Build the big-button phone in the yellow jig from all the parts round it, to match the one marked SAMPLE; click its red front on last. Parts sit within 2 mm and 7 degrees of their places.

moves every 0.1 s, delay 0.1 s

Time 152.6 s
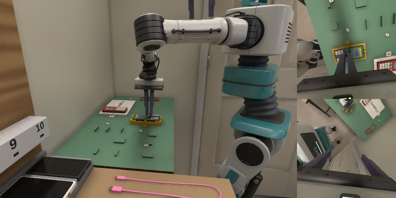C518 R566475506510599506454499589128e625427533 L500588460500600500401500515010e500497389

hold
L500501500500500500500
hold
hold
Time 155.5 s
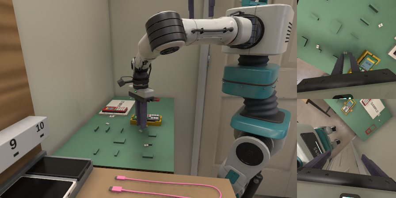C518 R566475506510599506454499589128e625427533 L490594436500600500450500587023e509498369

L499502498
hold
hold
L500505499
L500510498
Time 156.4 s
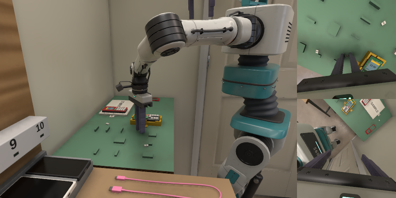C518 R566475506510599506454499589128e625427533 L490597435500600500451501587023e509499370

hold
L500500500500501500500
hold
hold
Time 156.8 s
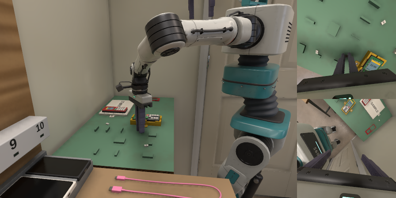C518 R566475506510599506454499589128e625427533 L490597435500600500453501588014e509499370

hold
hold
L500492500
L501483502500502500500
L507479512500509500500e497493503
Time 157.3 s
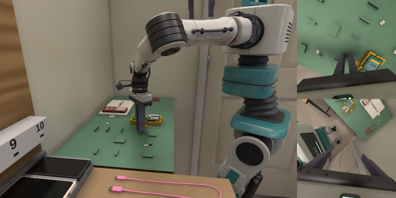C518 R566475506510599506454499589128e625427533 L490594436500600500454500589014e509498369

L513479523500516500500e492493511
L517484533500524500500e486495522
L521491539500529500500e483496531
L522498540500529500500
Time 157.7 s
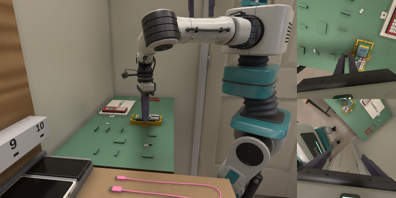C518 R566475506510599506454499589128e625427533 L498587449500600500487500599014e504495378

L519503536500526500500
L513505523500517499500
L506504511500508499500
hold
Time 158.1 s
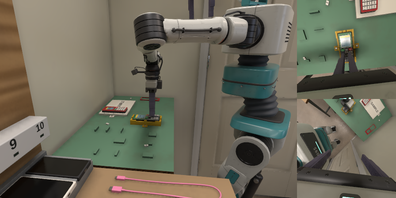C518 R566475506510599506454499589128e625427533 L504588460500600499514501599014e499496390

L500501501501500500500
L500500500
hold
hold
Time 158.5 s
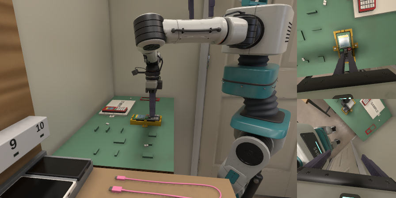C518 R566475506510599506454499589128e625427533 L504588460500600500514500599014e500496389

L500500500
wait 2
L499502500
L499503500500501500500
L499503500
L500502500500500500505
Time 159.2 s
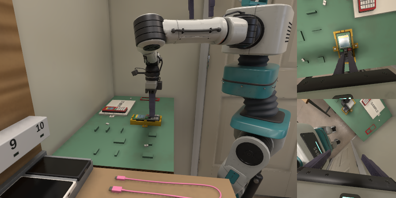C518 R566475506510599506454499589128e625427533 L503589460500600500515500599014e499496390

hold
L500501500
hold
hold
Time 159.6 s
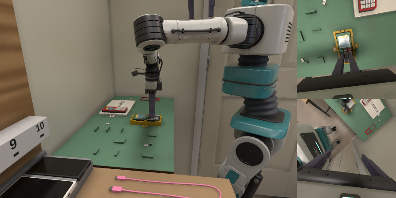C518 R566475506510599506454499589128e625427533 L503590460500600500515500599019e499497390

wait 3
L497496499500501500500
L491493499500503500500
L475494498500506500500
L459496496500510500500
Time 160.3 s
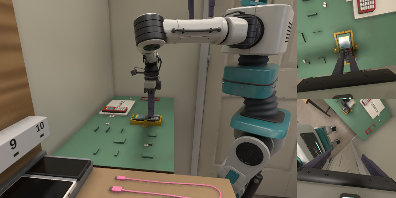C518 R566475506510599506454499589128e625427533 L500588460500600500518500598019e500496389

L446498494500514500500
L437500493500516500500
L434503492500516501500
L436507493500516501500e494502521
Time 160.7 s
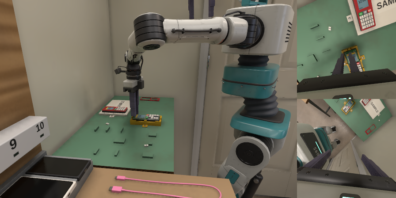C518 R566475506510599506454499589128e625427533 L471588457501600500541500591019e499497391

L443511494500515501500
L452513496500513501500
L470513497500508501500
L486510499500504502500
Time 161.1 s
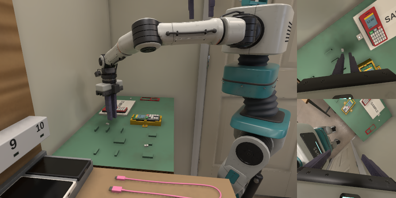C518 R566475506510599506454499589128e625426533 L452592455502600500557499582019e497500402

L495505500
L499502500
hold
hold
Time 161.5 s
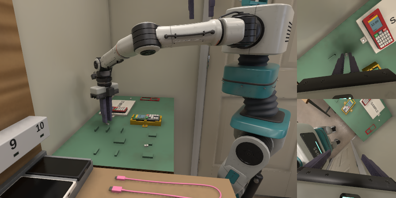C518 R566475506510599506454499589128e625426533 L450594455500600500558500581019e497501402

L499505499500499500500
L498509499
L499508500500499500500
L500504501500499500490
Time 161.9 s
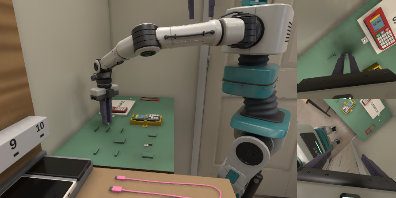C518 R566475506510599506454499589128e625426533 L449597455500600500558500582019e497502403

L501502500500501500500
L500501500500502500500
hold
hold
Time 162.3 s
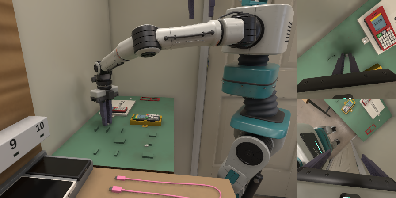C518 R566475506510599506454499589128e625426533 L449598455500600500558500581011e497502404

hold
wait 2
L501492500
L502483500500498500500
L509478501500490500500
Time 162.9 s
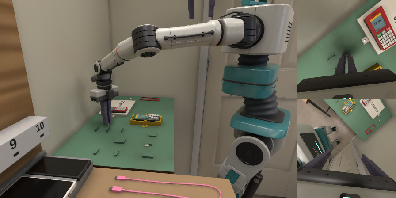C518 R566475506510599506454499589128e625426533 L450595455500600500558500581010e497501402

L518479502500481500500
L530484502500469500500
L540491503500459500500
L545496504500454499500
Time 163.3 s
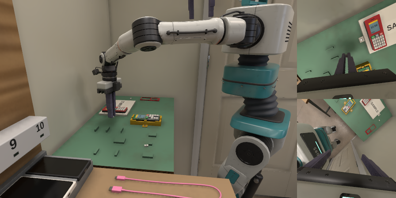C518 R566475506510599506454499589128e625426533 L463587456499600500516500599010e498496394

L546499505500452499500e503495487
L547501504500451499500e502496491
L547500505500451499500e502498491
L547500505500451499500e501500495
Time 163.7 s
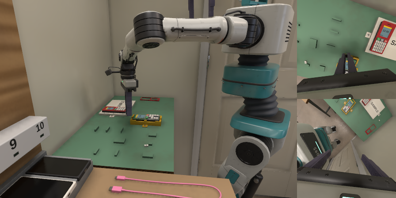C518 R566475506510599506454499589128e625426533 L483586458499600500445500584010e500495389

L546500504500451499500e500501497
L543501504500454499500e500501499
L537503503500461499500e499501502
L528504502500470499500
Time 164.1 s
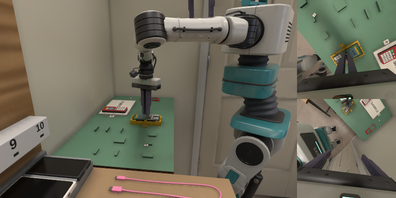C518 R566475506510599506454499589128e625427533 L502587459500600500405500531010e500495389

L516505502500483500500
L507504501500493500500
L502502500500497499500
hold
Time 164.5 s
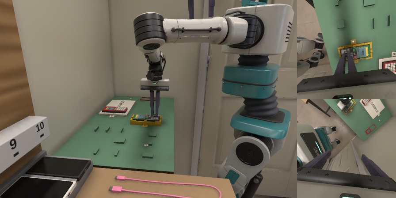C518 R566475506510599506454499589128e625427533 L507589460500600499401500514010e499496389

hold
hold
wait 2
L500501500
L500503500
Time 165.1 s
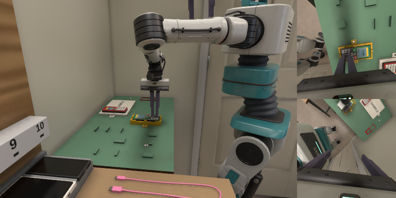C518 R566475506510599506454499589128e625427533 L507589460500600500401501514010e500496389

L500503500500501500500
L500501501500501500505
hold
L501501500
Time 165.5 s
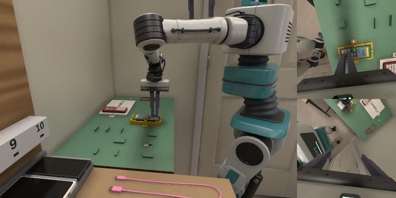C518 R566475506510599506454499589128e625427533 L507589460500600499401501515015e499496390

hold
hold
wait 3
L499496497500502500504
L498493490500507500500
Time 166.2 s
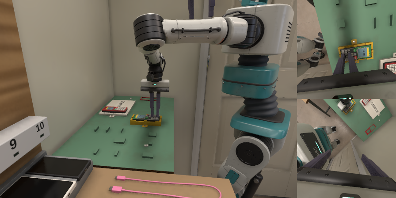C518 R566475506510599506454499589128e625427533 L507589459500600499401501516015e500496389

L495494475501518500500
L491496459500529500500
L489498448500536500500
L488500442500540500500
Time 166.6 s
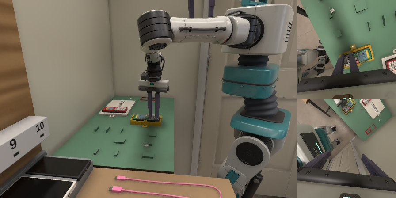C518 R566475506510599506454499589128e625427533 L503587443500600500415500553019e508496372

L488503440500543500500
L488505441499543500500
L489509444499541500500
L490513449499537500500e534505475
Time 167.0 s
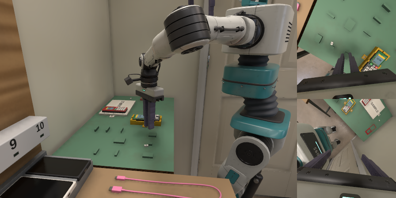C518 R566475506510599506454499589128e625427533 L498589420500600501457499590019e526497351

L493513463499527500500
L496510481499515501500
L498507492499506501500
L499503497499502500500
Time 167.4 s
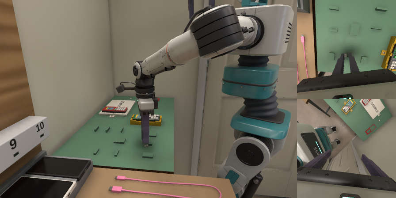C518 R566475506510599506454499589128e625427533 L495594406500600500490500600019e532498347

hold
hold
hold
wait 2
L500505500500501500500
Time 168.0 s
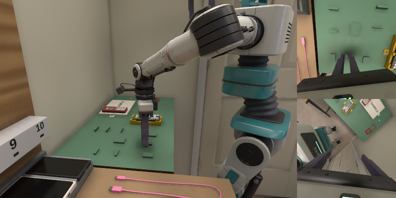C518 R566475506510599506454499589128e625427533 L495594406500600499491501600019e532498347

L500510500
L500508500
L500504500501500500490
L500502500
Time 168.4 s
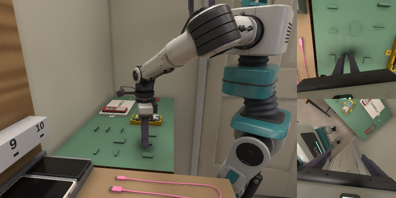C518 R566475506510599506454499589128e625427533 L495597406500600500492500600019e530498348

L500501500500499500500
hold
hold
hold
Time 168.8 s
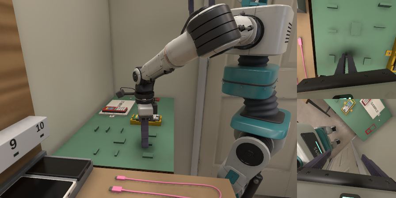C518 R566475506510599506454499589128e625427533 L495597406500600500491500600010e530498348

hold
L500492500
L501483503500498500500
L504479514500490500500
L506479526500481500500
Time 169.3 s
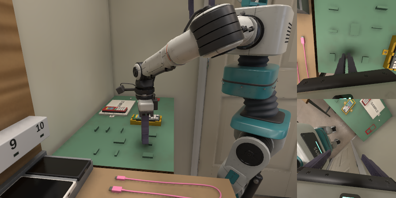C518 R566475506510599506454499589128e625427533 L496590410500600500480500598010e531498347

L510484541500471500500
L514491552500462500500
L515496556500459500500
L515499556500458499500e458494545
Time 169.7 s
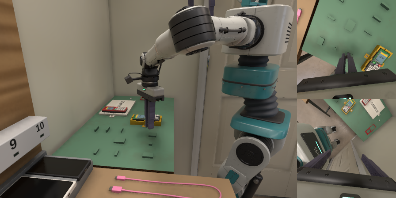C518 R566475506510599506454499589128e625427533 L502586433500600499431500572010e517497360

Re500497502 L515501556500458499500e461493551
L514503557501457500500e465497555
L513504549501463500500e475500548
L509503534501475500500
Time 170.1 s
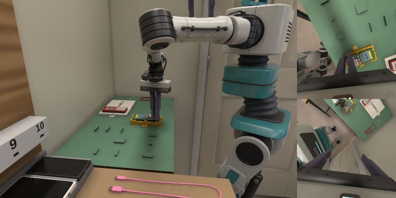C518 R566475506510599506454499589128e625427533 L509588455500600499403501523010e502495383

L505503518501486500500
L502502506501494500500
hold
L500500500
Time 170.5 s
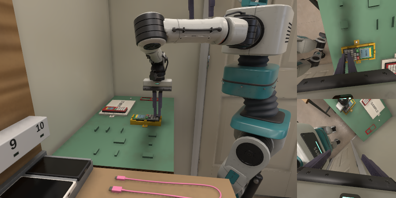C518 R566475506510599506454499589128e625427533 L510588458500600500401500514010e500496388

hold
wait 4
L500501499500502500500
L500503499500503500500
hold
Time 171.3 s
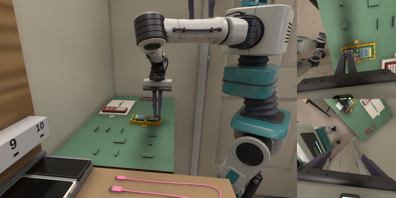C518 R566475506510599506454499589128e625427533 L510589458500600500401500516010e500496388

L499501500500501500505
L499501500
hold
L500501500
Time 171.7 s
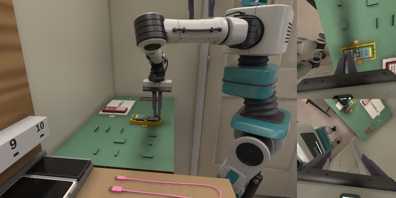C518 R566475506510599506454499589128e625427533 L509590458501600500401501517015e500496388

hold
hold
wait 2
L496496500500502500508
L489493499500504500500
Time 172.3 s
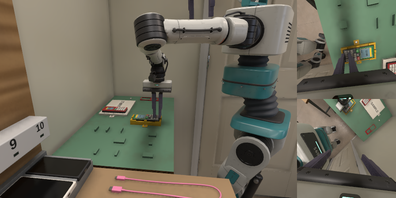C518 R566475506510599506454499589128e625427533 L509590458501600500402501518015e500496388

L474494499500510500500
L459496498500516500500
L444498498500522500500
L434499497500526500500
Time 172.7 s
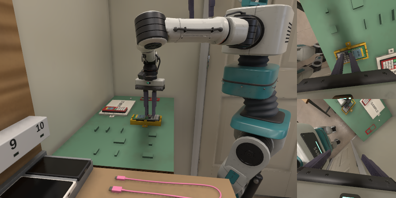C518 R566475506510599506454499589128e625427533 L495587457501600500407501536023e500495387

L430500497500528501500
L429501497500529501500e494500520
L432501497500528501500
L435500497500526501500
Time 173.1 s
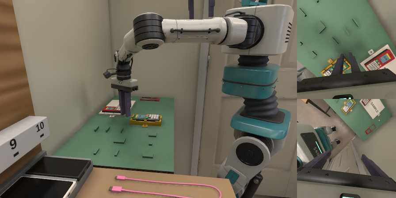C518 R566475506510599506454499589128e625427533 L460587456501600500434501575023e498496396

L442501497500523501500
L450502498500520501500
L465504499500514502500
L481504500500508502500
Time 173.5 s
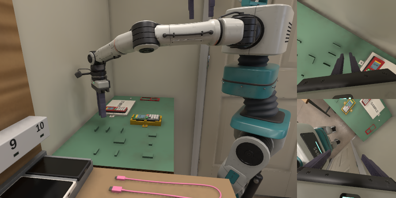C518 R566475506510599506454499589128e625427533 L440588455502600500456500590023e496501412

L492502500
L498501500499501501500
hold
hold
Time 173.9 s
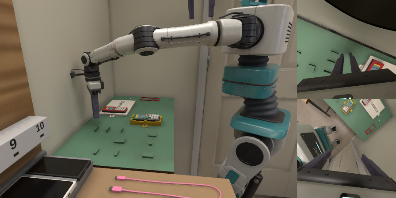C518 R566475506510599506454499589128e625427533 L437588455500600500461500592023e496502414

hold
B500500495
B500500483
L500500501 B500500469
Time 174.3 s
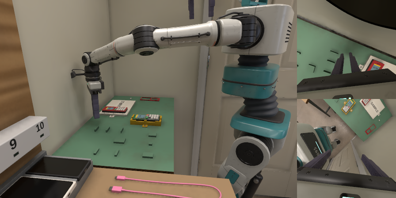C518 R566475506510599506455499589128e627427533 L437589457500600500462500593023e496502416

L500500502 B500500457
R501500501 L500500502 B500500446
B500500438
L501500501 B500500432
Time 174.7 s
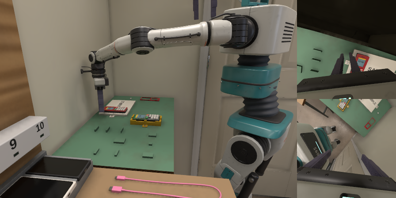C518 R575475514511599505468499595128e640427531 L440589485500600500476500597023e492502438

B500500428
L500500501 B500500428
B500500430
B500500435
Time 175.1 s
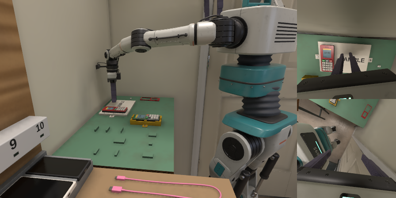C518 R590475523511599502490499600128e657427525 L452589524500600499498501600023e492502467

R500500500 B500500443
L499500499 B500500452
B500500464
L499500499 B500500477
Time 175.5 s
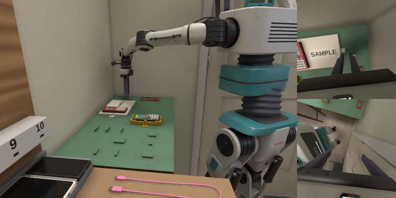C518 R603475527511599500507499600128e668427519 L467589552500600499515501599023e496502487

B500500490
R499500499 L498500498
hold
R499500500
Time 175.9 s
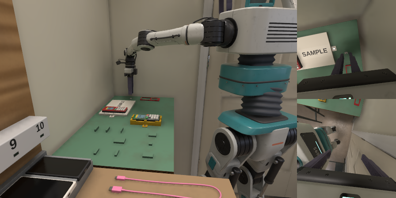C518 R605475527512599500510499600128e669427518 L469589555500600499517501598023e496502488

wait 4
L500500500
hold
hold
L500509500500499500500
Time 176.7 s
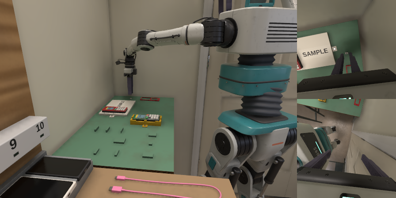C518 R605475527512599500510499600128e669427518 L469589555500600500517500598023e496502488

L500517500
L499518500
L499515500
L500511500
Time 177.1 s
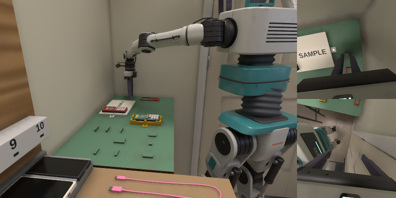C518 R604475527512599500510499600128e669427518 L469596555500600500517500599023e498506490

L500507500500500500489
hold
L500501500500501500500
hold
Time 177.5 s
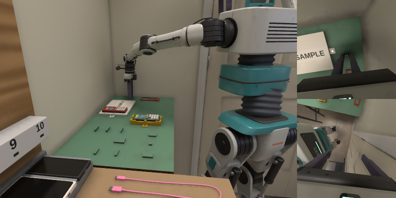C518 R605475527512599500510499600128e669427518 L469598555500600500517500599023e499507491

hold
hold
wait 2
L500492499
L500483498
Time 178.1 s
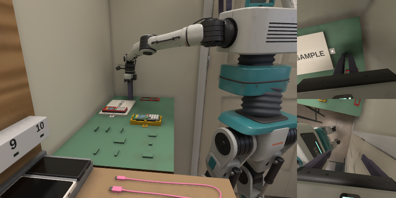C518 R605475527512599500510499600128e669427518 L469597555500600499517501598014e498506490

L502478492
L506479485
L509484473
L512491462
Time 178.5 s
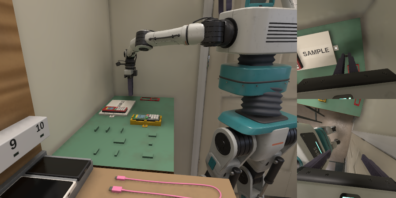C518 R605475528512599500510499600128e669427518 L471588548499600500517500598014e491499479

L516496450
L519499441
L521500435499499499500
L522500433
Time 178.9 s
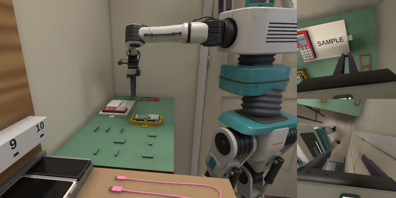C518 R604475527512599500510499600128e669427518 L479587523499600500517500599014e483496452

L523501433
L522501432499499499500
L522500432
L522500433e523502434
